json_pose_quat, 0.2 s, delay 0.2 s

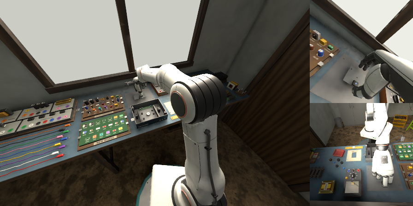R 676 343 48, 4 1 -100, 90 43 5, 77, tips 22 17 177, 34 115 178, 8 115 178, -14 57 94, -30 55 85. Base. Head 4 45. Camera 22 164 606, 70 5 -71, 8 -100 0
{"arm": {"position": [0.676, 0.343, 0.048], "rotation": [0.015, 0.532, 0.846, 0.018], "gripper": 0.077, "thumb": [0.022, 0.017, 0.177], "index": [0.034, 0.115, 0.178], "middle": [0.008, 0.115, 0.178], "ring": [-0.014, 0.057, 0.094], "little": [-0.030, 0.055, 0.085]}, "base": [0.000, 0.000, 0.000], "head": [0.076, 0.794]}

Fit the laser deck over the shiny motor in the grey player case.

{"arm": {"position": [0.675, 0.346, 0.029], "thumb": [0.022, 0.016, 0.177], "middle": [0.008, 0.116, 0.178]}, "head": [0.077, 0.794]}
